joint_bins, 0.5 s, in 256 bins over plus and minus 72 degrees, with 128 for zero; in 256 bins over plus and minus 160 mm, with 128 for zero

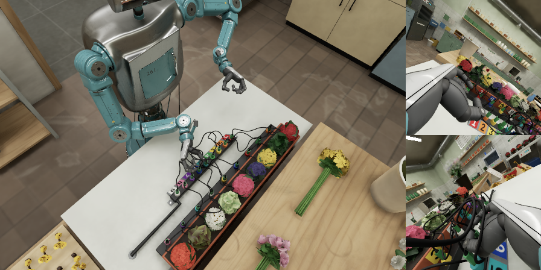R joints 25 12 -53 93 -58 -91 167, 543 -167 929, 97 0 -22, 0 -100 0, 8, tips 17 30 107, 18 63 108, 7 43 74. L joints 28 74 -64 137 135 39 5, 427 172 1029, 45 -87 -20, -89 -46 0, 16, tips 18 -25 106, 17 -69 107, 6 -44 74. Torso joints 337. Base. Camera 790 -507 1945, -30 40 -87, 74 67 5

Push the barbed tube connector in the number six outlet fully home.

114 130 129 146 118 123 121 20 128 128 128 128 128 128 128 128 128 128 128 128 128 128 128 128 43 128 128 128 128 128 128 128 128 128 128 128 128 128
